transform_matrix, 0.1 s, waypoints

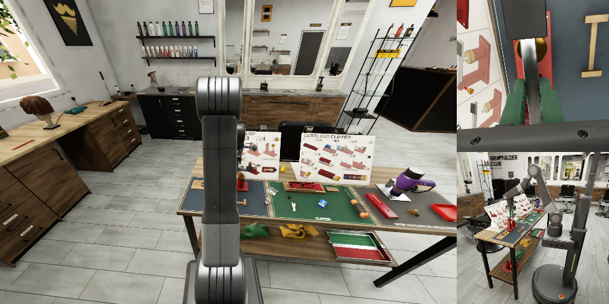R 551 -101 998, 0 0 -100, -99 16 0, 14. Base. Camera -80 -7 1551, 82 -7 -57, -8 -100 0
matrix: -0.157 -0.988 -0.002 0.551 -0.988 0.157 0.001 -0.101 -0.001 0.002 -1.000 0.998; gripper: 0.014
base: 0.000 0.000 0.000

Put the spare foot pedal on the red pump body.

matrix: -0.166 -0.986 0.002 0.550 -0.986 0.166 -0.001 -0.102 0.001 -0.002 -1.000 0.983; gripper: 0.000
